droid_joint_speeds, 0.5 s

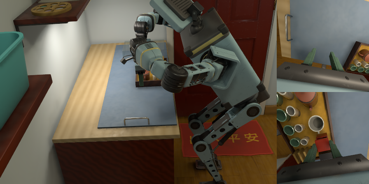R joints 136 43 -90 115 -77 94 -18, 456 -174 106, 0 0 -100, 100 0 0, 41. L joints 143 51 -90 114 108 -99 65, 455 231 156, 0 0 -100, 0 -100 0, 46. Torso joints 312. Base. Camera 377 1623 931, 6 -85 -52, -100 -3 -7

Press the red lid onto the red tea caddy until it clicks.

[-0.09, 0.05, 0.03, -0.08, 0.10, -0.05, -0.11, 0.72, 0.00, 0.00, 0.00, 0.00, 0.00, 0.00, 0.00, 0.58, 0.000, 0.000, 0.000, 0.000]
